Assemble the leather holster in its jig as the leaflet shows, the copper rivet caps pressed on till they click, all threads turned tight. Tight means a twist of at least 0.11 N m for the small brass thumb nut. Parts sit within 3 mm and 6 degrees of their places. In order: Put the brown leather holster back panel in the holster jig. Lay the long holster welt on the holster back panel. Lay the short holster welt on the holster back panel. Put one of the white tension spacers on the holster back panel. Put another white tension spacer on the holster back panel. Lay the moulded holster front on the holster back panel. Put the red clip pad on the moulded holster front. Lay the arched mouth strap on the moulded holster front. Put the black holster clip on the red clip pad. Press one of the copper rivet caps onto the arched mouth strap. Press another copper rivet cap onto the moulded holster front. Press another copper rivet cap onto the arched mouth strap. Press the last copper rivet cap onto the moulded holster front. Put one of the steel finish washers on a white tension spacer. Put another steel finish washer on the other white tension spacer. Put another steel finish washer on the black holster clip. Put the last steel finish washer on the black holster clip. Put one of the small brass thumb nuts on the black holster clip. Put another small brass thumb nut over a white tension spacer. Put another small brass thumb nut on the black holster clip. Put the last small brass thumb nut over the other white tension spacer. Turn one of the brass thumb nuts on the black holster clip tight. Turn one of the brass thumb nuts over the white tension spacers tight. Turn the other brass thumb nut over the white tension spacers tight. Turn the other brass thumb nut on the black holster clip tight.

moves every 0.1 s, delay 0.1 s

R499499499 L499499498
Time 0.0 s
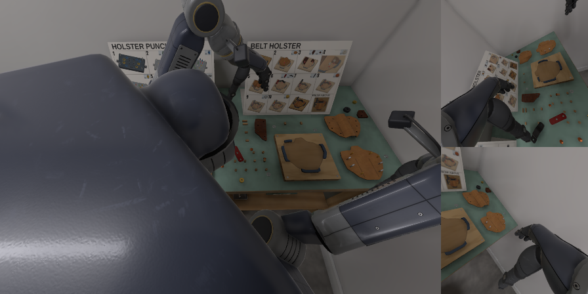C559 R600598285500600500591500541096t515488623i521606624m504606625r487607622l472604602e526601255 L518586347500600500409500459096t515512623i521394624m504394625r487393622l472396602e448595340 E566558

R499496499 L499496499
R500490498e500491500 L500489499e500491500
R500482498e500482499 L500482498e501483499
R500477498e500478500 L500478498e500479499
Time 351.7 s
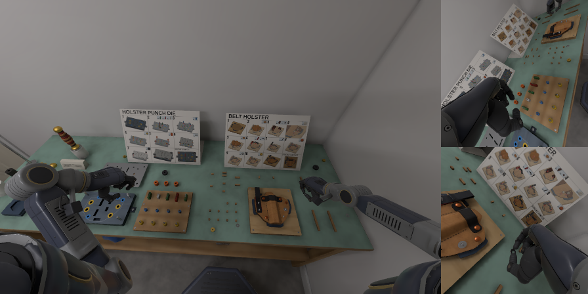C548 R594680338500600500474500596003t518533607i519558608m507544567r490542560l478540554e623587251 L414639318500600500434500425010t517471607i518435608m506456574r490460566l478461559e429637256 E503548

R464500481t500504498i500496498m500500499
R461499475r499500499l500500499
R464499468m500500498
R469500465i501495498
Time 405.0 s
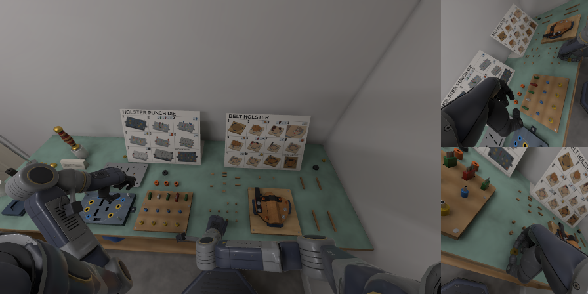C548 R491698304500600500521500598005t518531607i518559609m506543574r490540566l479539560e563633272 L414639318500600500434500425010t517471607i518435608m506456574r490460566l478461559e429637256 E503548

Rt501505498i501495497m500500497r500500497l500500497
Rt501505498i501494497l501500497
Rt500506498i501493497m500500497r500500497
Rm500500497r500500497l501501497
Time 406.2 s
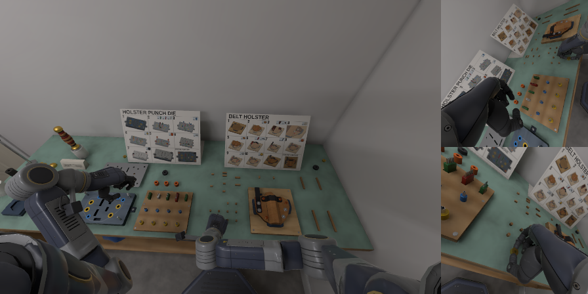C548 R492694304500600500521500598004t518532606i518560609m506543564r491541557l479540552e564633272 L414639318500600500434500425010t517471607i518435608m506456574r490460566l478461559e429637256 E503548

R501468499e501496509
R500472499
R500484499m500501499r500502499
R501495499
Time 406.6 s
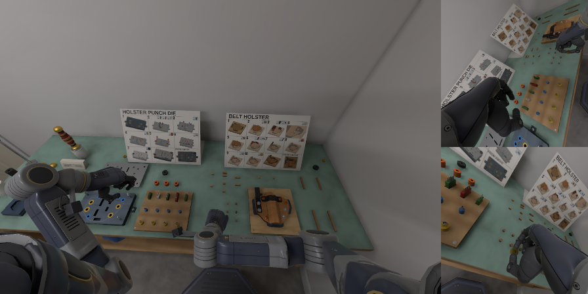C548 R491681304500600500521500598004t518532606i518560609m506544563r490541557l478541551e565631274 L414639318500600500434500425010t517471607i518435608m506456574r490460566l478461559e429637256 E503548

hold
hold
R513500504500498500500
R527499509500496500500
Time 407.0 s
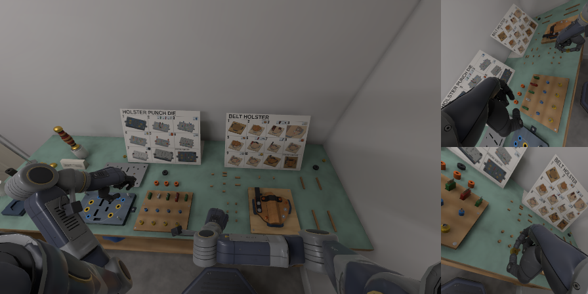C548 R492680304500600500520500598005t518532606i518560609m506545562r490543556l478541551e565631275 L414639318500600500434500425010t517471607i518435608m506456574r490460566l478461559e429637256 E503548

R539499514500494500500e543483506
R547500516500493500500e552474510
R552500517500493500500e554468507
R552500517500493500500e553464501
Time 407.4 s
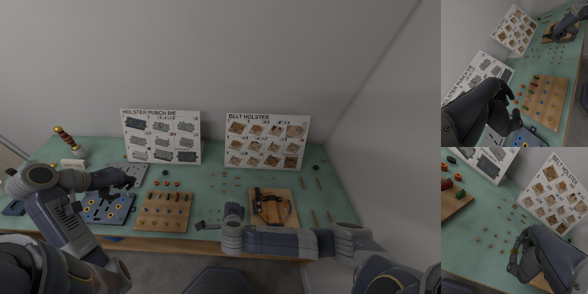C548 R510680311500600500511500599005t518532606i518560609m506545562r490543556l478541551e583624277 L414639318500600500434500425010t517471607i518435608m506456574r490460566l478461559e429637256 E503548

R552499517499493500500e549460497
R551499517499493500500e544459493
R547501515500493500500e536462491
R540505513500493500500
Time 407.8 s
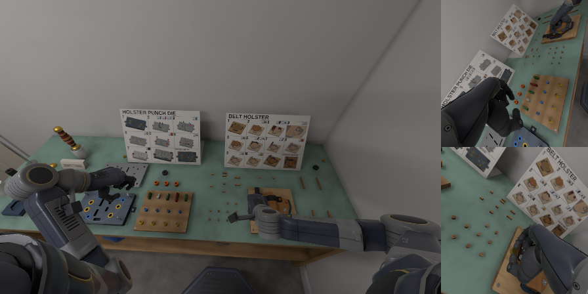C548 R533680319500600500500500600005t518532606i518560609m506545562r490543556l478541551e604607275 L414639318500600500434500425010t517471607i518435608m506456574r490460566l478461559e429637256 E503548

R526511509
R513516504500499500500
R504511501
hold
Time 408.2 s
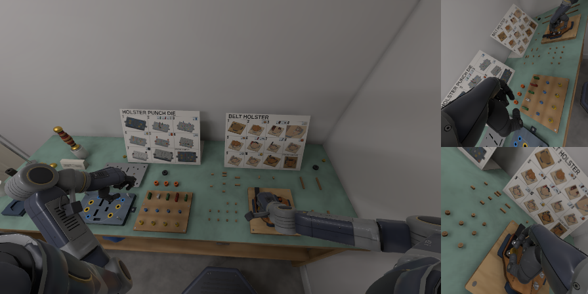C548 R543685323500600500495500600005t518532606i518560609m506545562r490543556l478541551e611600272 L414639318500600500434500425010t517471607i518435608m506456574r490460566l478461559e429637256 E503548

hold
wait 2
R500500499
R499501499
R499502499
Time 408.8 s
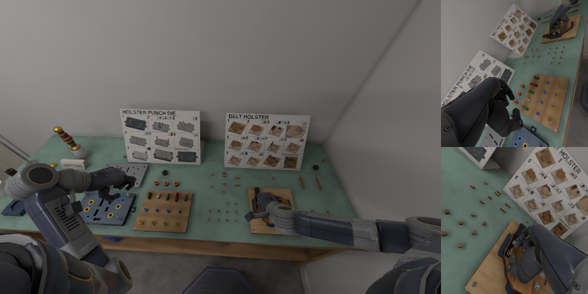C548 R542686323500600500495500600005t518532606i518560609m506545562r490543556l478541551e611600272 L414639318500600500434500425010t517471607i518435608m506456574r490460566l478461559e429637256 E503548

R500502499
R500502499
R500503499
R500503498
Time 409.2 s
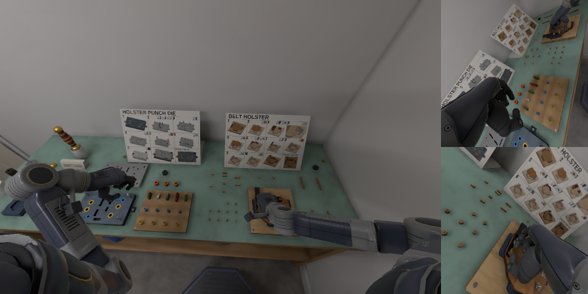C548 R542687323500600500495500600005t518533606i518560609m506545562r490543556l478541551e611601272 L414639318500600500434500425010t517471607i518435608m506456574r490460566l478461559e429637256 E503548

R500502499500501500500
R500502498500507500500
R500502498500514500500e492516496
R500502498500517500500
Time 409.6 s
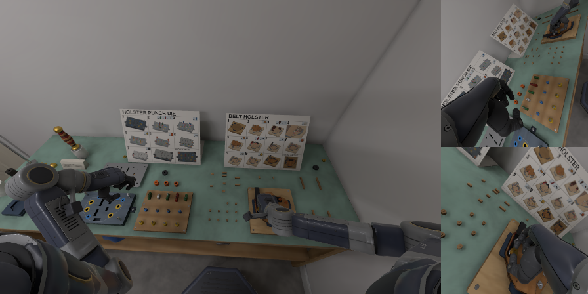C548 R542687323500600500502500600005t517533606i518560609m506545562r490543556l478541551e610603271 L414639318500600500434500425010t517471607i518435608m506456574r490460566l478461559e429637256 E503548

R500502498499517500500
R500502498499517500500
R500501498500517499500
R500501498500517499500
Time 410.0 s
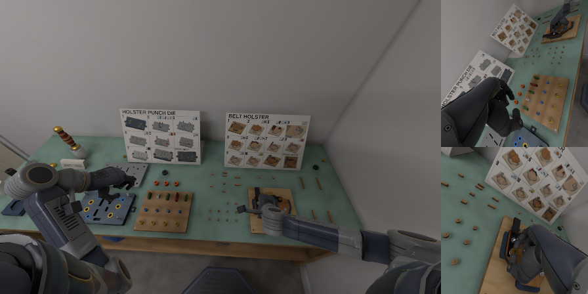C548 R542687323500600500528500596005t518533606i518560608m506545562r490543556l478541551e605611268 L414638318500600500434500425010t517471607i518435608m506456574r490460566l478461559e429637256 E503548

R499501498499516500500e485515498
R500501498499510500500
R500501499500504500500
hold
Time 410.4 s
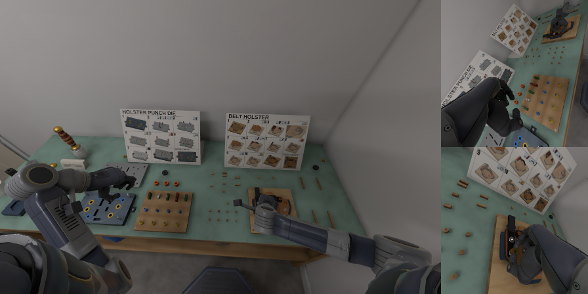C548 R543688323500600500545500589005t518533606i518560608m506545562r490543556l478541551e600617266 L414639318500600500434500425010t517471607i518435608m506456574r490460566l478461559e429637256 E503548

hold
R499501498t500502499i501496498
R499500498t500499500i500499500
Rt500498500i500501500
Rt500497500i500503500
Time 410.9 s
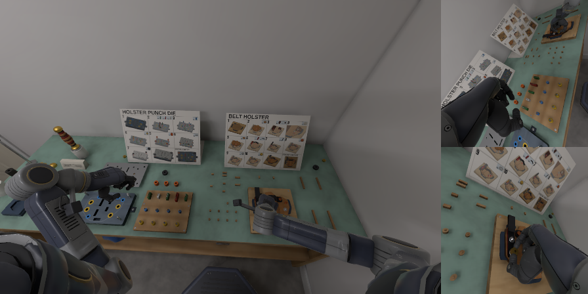C548 R542688323500600500545500589006t518532606i518561609m506545562r490543556l478541551e600618266 L414639318500600500434500425010t517471607i518435608m506456574r490460566l478461559e429637256 E503548

Rt500496501i500504500
R500499498t500497500
R500493499t500499500i499503500m500500501
R501486499m500499505r500499502l501498503
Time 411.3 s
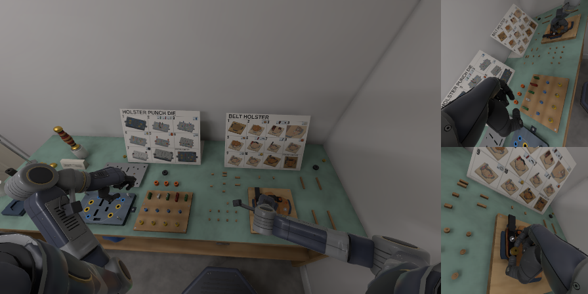C548 R542687322500600500545500589012t518528607i518565609m506545562r490543556l478541551e600618266 L414639318500600500434500425010t517471607i518435608m506456574r490460566l478461559e429637256 E503548

R501481499i500501499m500499506r500498506l500498505
R501479499m500500506r500499504l500499504
R500486500m500500506r500497504l500500502
Rm500499505r500498504l500500502
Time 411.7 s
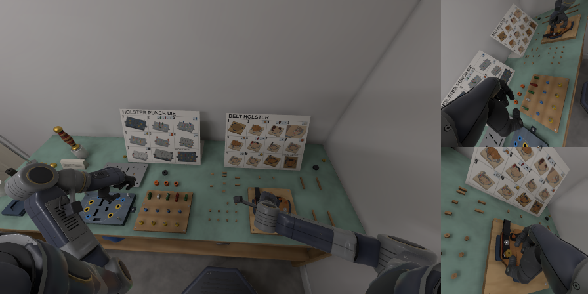C548 R542679322500600500545500589012t518528607i518566608m506544569r490541561l478540555e601616266 L414639318500600500434500425010t517471607i518435608m506456574r490460566l478461559e429637256 E503548

Rm500499504
hold
Rr500501501l501500502
Rr500501501 B507499500
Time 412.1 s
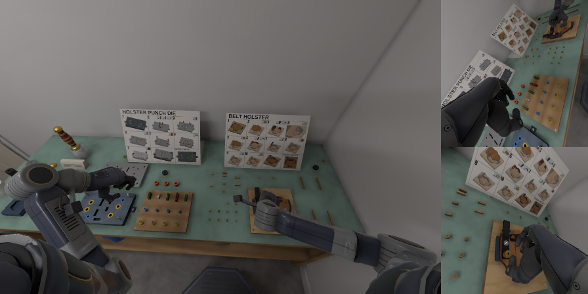C548 R542679322500600500545500589011t518528607i518566608m506543574r490539564l478539557e601616266 L414639318500600500434500425010t517471607i518435608m506456574r490460566l478461559e429637256 E503548

Rr500501501 B518496500
R501501501r500500501l500500501 B530494501
B539493501
B546491501
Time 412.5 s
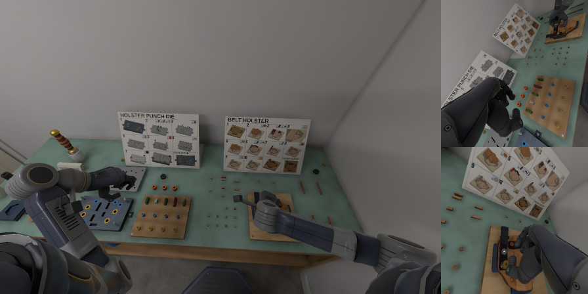C548 R542679323500600501545499589011t518528607i518566608m506543574r490540566l479539559e601616266 L414638319500600501434501425010t517471607i518435608m506456574r490460566l478461559e429637256 E503548

B549490502
B547491502
B542492501
B534494500
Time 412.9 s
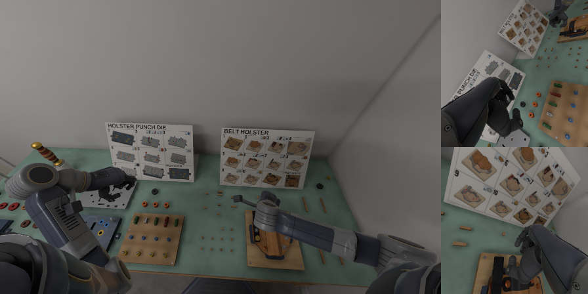C549 R542680322500600500545500589011t518528607i518566608m506543574r490540566l479539559e600616263 L414639318500600500433500425010t517471607i518435608m506456574r490460566l478461559e428637253 E503548

B523496501
B511498501
hold
hold
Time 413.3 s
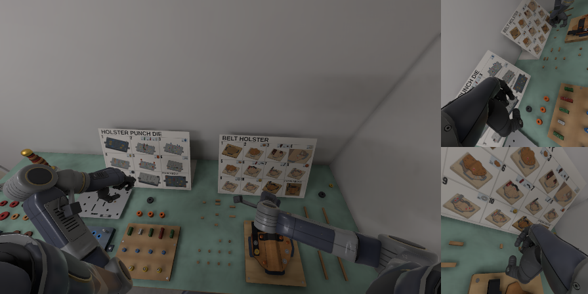C549 R542679321500600500545500589011t518528607i518566608m506543574r490540566l479539559e601616264 L414639317500600500434500425010t517471607i518435608m506456574r490460566l478461559e429637254 E503548

hold
hold
hold
hold
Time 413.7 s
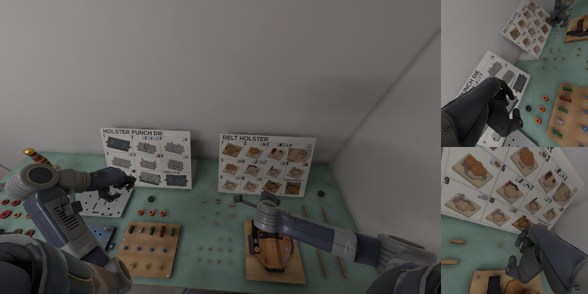C548 R542679322500600500545500589011t518528607i518566608m506543574r490540566l479539559e601616267 L414639319500600500434500425010t517471607i518435608m506456574r490460566l478461559e429637257 E503548

hold
hold
hold
R513500503499499498500t500498500i500501500
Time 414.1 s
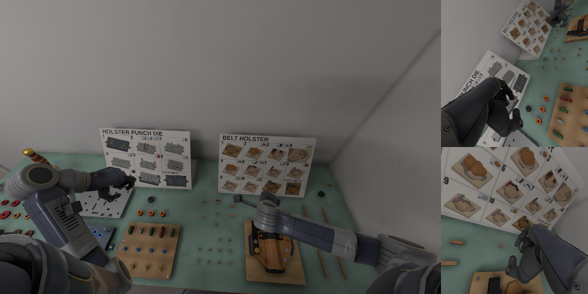C548 R542679322500600500545500589011t518528607i518566608m506543574r490540566l479539559e601616266 L414639318500600500434500425010t517471607i518435608m506456574r490460566l478461559e429637256 E503548

R528500509498498496500t499497500i499503500
R539500513497498495500
R546500514497497493500e520477499
R549499514497497493500e520475499
